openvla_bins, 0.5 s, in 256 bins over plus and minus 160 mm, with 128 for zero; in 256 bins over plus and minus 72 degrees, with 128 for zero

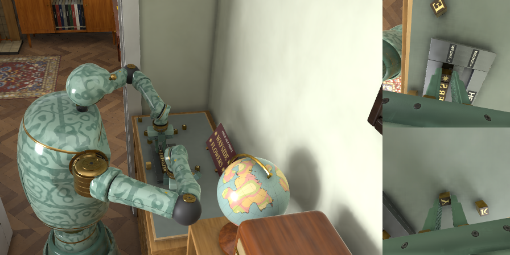R -66 276 1454, -6 82 58, 4 58 -81, 19. L -141 100 1666, -5 82 58, 98 -8 20, 19. Base. Camera 1941, 5 -82 -58

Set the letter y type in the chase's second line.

128 128 128 128 128 128 18 128 130 128 127 128 128 67 128 128 128
